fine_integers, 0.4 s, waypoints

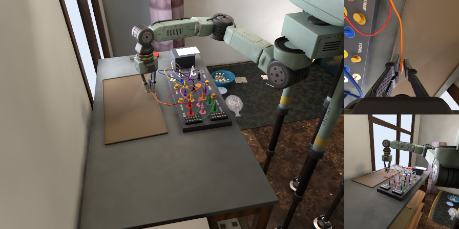R 727 -220 80, 0 1 -100, 94 34 1, 11. Base. Camera 761 781 728, -10 -77 -63, -98 17 -5
72748,-21976,7953,-17953,-25715,-181,1073,0,0,0

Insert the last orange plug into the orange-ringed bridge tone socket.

69738,-20208,12401,-25378,-17117,-1972,992,0,0,0
